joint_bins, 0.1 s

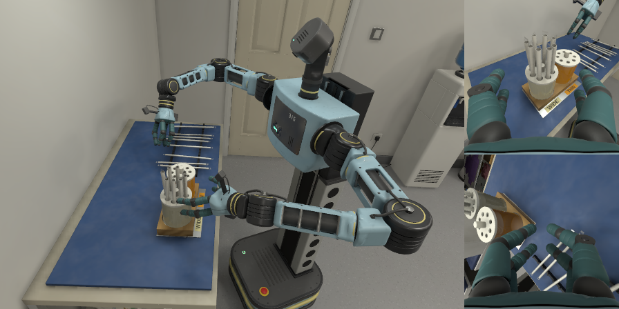R joints 91 72 -91 104 111 -58 105, 519 -231 158, 28 54 -80, 26 -84 -48, 14, tips 19 -15 131, 19 15 131, -19 15 131, -19 -16 131. L joints 96 82 -104 122 -42 26 -147, 487 152 213, 44 -81 -38, -88 -48 0, 112, tips 19 64 131, 19 -64 131, -19 -64 131, -19 64 131. Torso joints 686. Base. Camera 668 727 795, -35 -73 -58, -92 39 7

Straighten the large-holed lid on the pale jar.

126 127 126 117 127 116 134 32 128 128 128 128 128 128 128 128 128 128 128 128 128 128 128 128 128 128 128 255 128 128 128 128 128 128 128 128 128 128 128 128 128 128 128 128
